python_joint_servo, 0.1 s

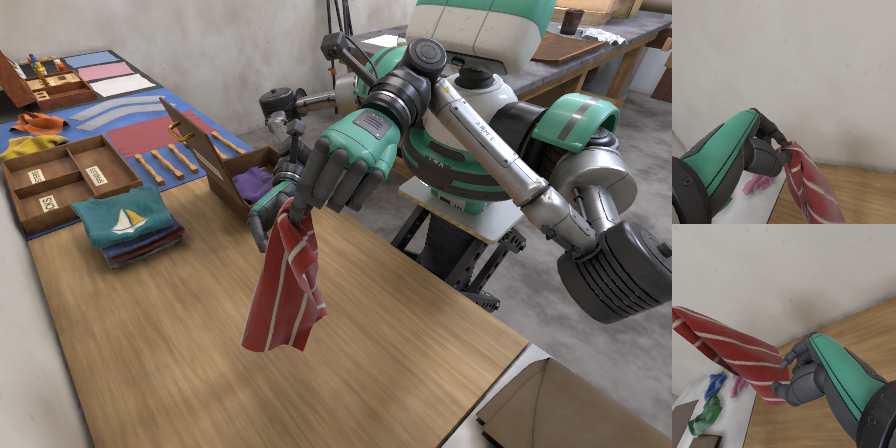R joints 70 57 -67 128 27 -38 132, 514 -3 225, 21 92 -33, 97 -24 -5, 11, tips 15 28 124, 16 65 125, 6 43 75, -10 40 66, -21 39 60. L joints 96 35 -56 116 30 -106 89, 561 111 392, 59 -13 -80, -73 -52 -45, 0, tips 15 -41 122, 17 -55 124, 7 -45 63, -10 -43 56, -22 -42 51. Torso joints 225. Base. Camera 749 384 641, -51 -59 -63, -75 66 0
right.servo_j([1.214, 0.997, -1.177, 2.239, 0.478, -0.661, 2.308])
right.gripper.move(0.011)
right.move_thumb(0.015, 0.028, 0.124)
right.move_index(0.016, 0.065, 0.125)
right.move_middle(0.006, 0.043, 0.075)
right.move_ring(-0.010, 0.040, 0.066)
right.move_little(-0.021, 0.039, 0.060)
left.servo_j([1.671, 0.619, -0.978, 2.025, 0.516, -1.852, 1.555])
left.gripper.move(0.000)
left.move_thumb(0.015, -0.041, 0.122)
left.move_index(0.017, -0.055, 0.124)
left.move_middle(0.007, -0.045, 0.063)
left.move_ring(-0.010, -0.043, 0.056)
left.move_little(-0.022, -0.042, 0.051)
torso.move(0.225)
base.move(0.000, 0.000, 0.000)

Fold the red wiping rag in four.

right.servo_j([1.260, 1.021, -1.228, 2.165, 0.631, -0.489, 2.175])
right.move_index(0.016, 0.066, 0.125)
right.move_middle(0.006, 0.043, 0.074)
right.move_little(-0.021, 0.040, 0.059)
left.servo_j([1.679, 0.651, -0.968, 2.048, 0.525, -1.804, 1.494])
left.move_thumb(0.022, -0.079, 0.098)
left.move_index(0.025, -0.019, 0.100)
left.move_little(-0.021, -0.041, 0.052)
